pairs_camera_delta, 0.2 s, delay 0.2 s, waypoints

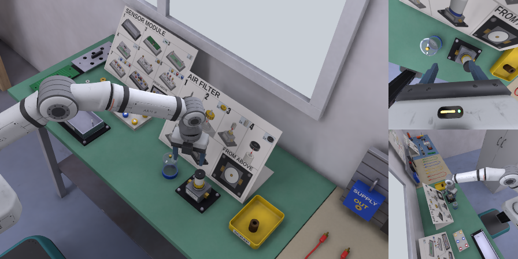R -19 97 1395, -6 66 75, 97 22 -12, 76. Camera 1266, 5 -66 -75

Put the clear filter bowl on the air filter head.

position x=-60 y=-27 z=+46 rotation rx=+0.9 ry=-12.9 rz=-13.9
